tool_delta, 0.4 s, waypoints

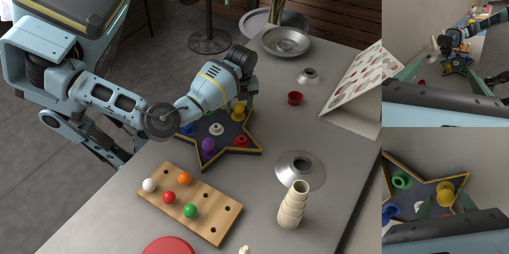R 108 772 737, 0 100 0, 99 0 14, 60. L 141 509 984, -11 35 -93, -92 32 23, 110. Base. Camera 838, -6 76 65, 100 8 0

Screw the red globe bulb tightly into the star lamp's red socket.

R497501451475500441500 L500500500
